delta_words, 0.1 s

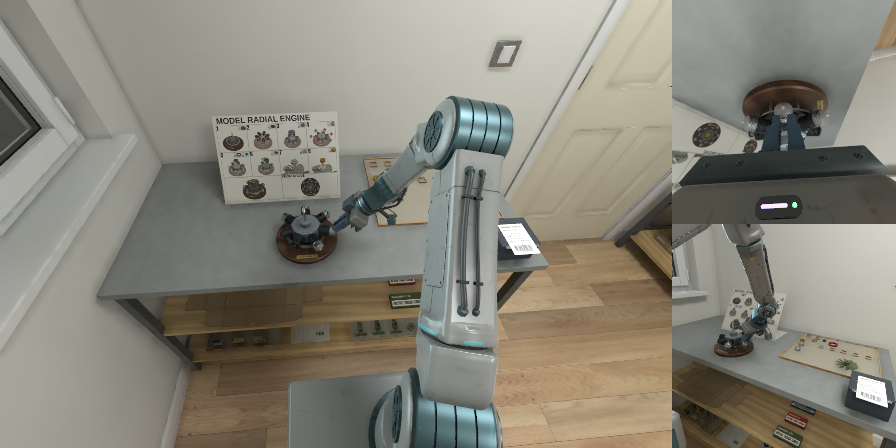R 5 683 609, -61 79 9, -15 0 -99, 9. Base. Head -5 48. Camera 767, 0 74 67, 100 0 0

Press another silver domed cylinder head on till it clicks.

R right 0 tipaway 0 close 9 B500500500
